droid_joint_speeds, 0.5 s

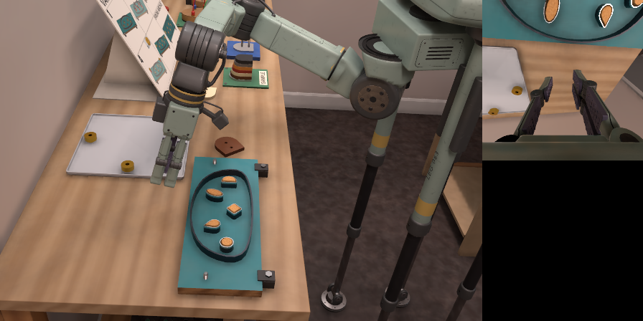R joints 35 107 -74 105 -83 89 -101, 722 192 98, 28 11 -95, 8 99 14, 36. Torso joints 585. Base. Camera 740 935 687, -17 -78 -60, -98 17 6

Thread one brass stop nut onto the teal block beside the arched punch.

[0.03, -0.08, -0.17, -0.68, 0.16, 0.33, -0.83, 0.70, 0.000, 0.000, 0.000, 0.000]
